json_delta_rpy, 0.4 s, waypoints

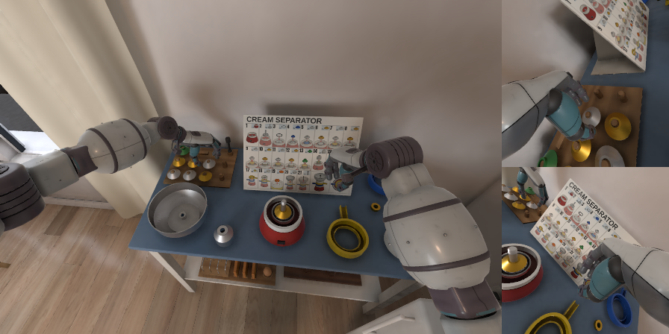R 585 -497 186, -1 0 -100, 99 16 -1, 26, tips 21 35 153, 34 82 154, 9 81 154. L 860 -52 59, 1 -1 -100, -51 86 -2, 59, tips 21 -18 153, 34 -97 155, 9 -98 154. Base. Camera 147 -222 810, 65 -1 -76, -8 -99 -6

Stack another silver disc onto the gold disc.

{"right": {"position": {"x": 1.0, "y": -0.2, "z": 0.1}, "thumb": {"thumb_x": 0.2, "thumb_y": -0.3, "thumb_z": -0.7}, "index": {"index_x": -0.2, "index_y": 0.7, "index_z": 0.0}, "middle": {"middle_x": 0.0, "middle_y": 0.3, "middle_z": -0.1}}, "left": {"position": {"x": 0.0, "y": 0.0, "z": -28.0}, "rotation": {"roll": 0.1, "pitch": -0.2, "yaw": 0.1}, "thumb": {"thumb_x": 0.1, "thumb_y": 0.2, "thumb_z": 0.0}, "index": {"index_x": 0.0, "index_y": 0.2, "index_z": 0.0}, "middle": {"middle_x": 0.0, "middle_y": 0.1, "middle_z": 0.0}}, "base": {"forward": 0.3, "left": 0.5, "turn_left": 0.0}}
